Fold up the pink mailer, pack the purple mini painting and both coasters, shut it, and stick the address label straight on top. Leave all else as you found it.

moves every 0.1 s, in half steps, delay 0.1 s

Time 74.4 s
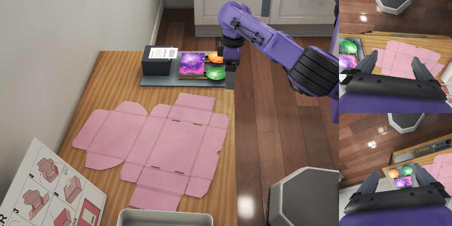C543 R576671566500600500477500403094e640636618 L538690492500600500477500403094e571628415

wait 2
L496500500501498502500
L491500500501494506500
L482502500502490513500
L473502500502486517500
L466502499504480522500
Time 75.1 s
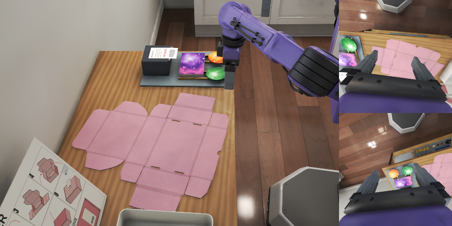C543 R576672566500600500477500403094e640636618 L536690492496600501480500402094e571628415

L458500501506476526500
L452498502511472530500
L446494504515470535500
L441490507519468538500
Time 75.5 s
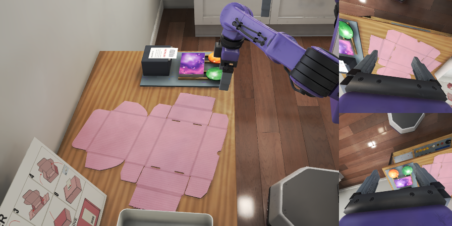C543 R576672566500600500477500403094e640636618 L529690492481598503494502400094e572627413

L439486512523466542500e513492489
L438478515530466543500e514492488
L441472521537468542500e516490487
L445464528543470541500e516494483
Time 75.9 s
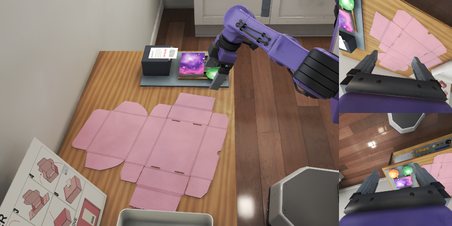C543 R576672566500600500477500403094e640636618 L519688494458590510511517402094e574626411

L452458533549474540500e516494483
L460454540556478537500e515496481
L472448547562484534500e517496480
L486444556567492527500e517498480
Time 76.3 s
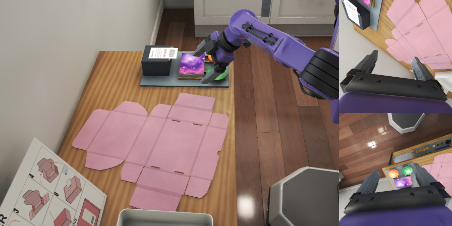C543 R576672566500600500477500403094e640636618 L511682500438574526519546413094e576626409

L500438567572502522500e514500479
L516428581575518516500e513502478
L537418596576536513500e508508476
L561412604570556510500e504512476
